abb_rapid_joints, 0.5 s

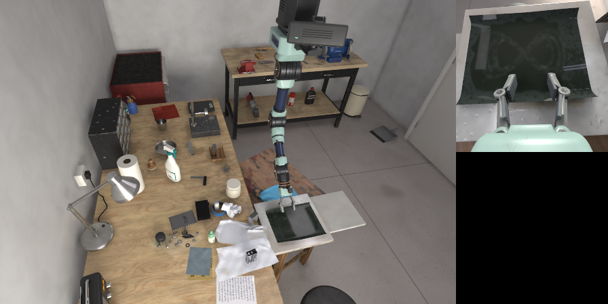R joints 6 -12 73 16 -18 159, 368 -19 -9, 69 1 -72, 2 -100 0, 58. Torso joints 591. Base. Camera 1245 -572 1334, -72 15 -68, 20 98 1
MoveAbsJ [6.1,-12.4,73.5,16.2,-18.2,159.4], vmax, fine, tool0;
g_MoveTo 58.0;
Set_torso [590.6];
Set_base [0.0,0.0,0.0];

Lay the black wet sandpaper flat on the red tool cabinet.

MoveAbsJ [6.2,-11.3,71.4,16.7,-17.9,158.6], vmax, fine, tool0;
